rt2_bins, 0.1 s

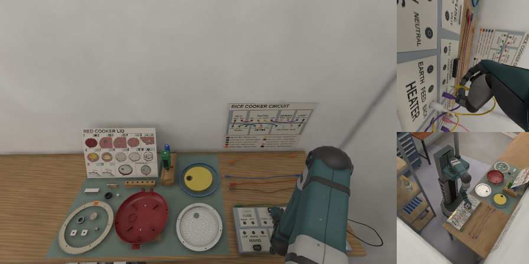R 443 -187 72, 32 -73 -61, 92 40 0, 1, tips 16 34 107, 20 55 110, 6 46 62. Base. Camera 23 182 940, 74 8 -66, 10 -99 0

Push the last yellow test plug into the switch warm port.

0 128 129 125 130 129 127 255 128 128 128 128 128 128 128 128 128 128 128 128
